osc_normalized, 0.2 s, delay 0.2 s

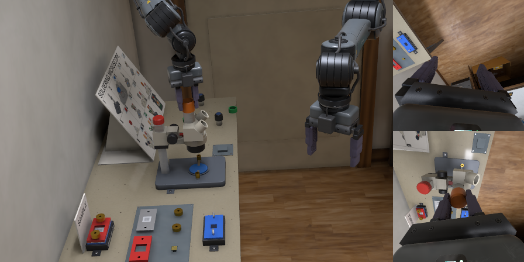R 347 -168 255, 1 -1 -100, -76 65 -2, 37. L 479 360 314, 0 0 -100, 0 100 0, 94. Base. Camera 1498 827 1027, -66 -56 -49, -60 79 -10

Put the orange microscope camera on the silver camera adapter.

[0.000, 0.000, 0.000, 0.000, 0.000, 0.000, 0.01, 0.000, 0.000, 0.000, 0.000, 0.000, 0.000, -1.00, 0.000, 0.000, 0.000]
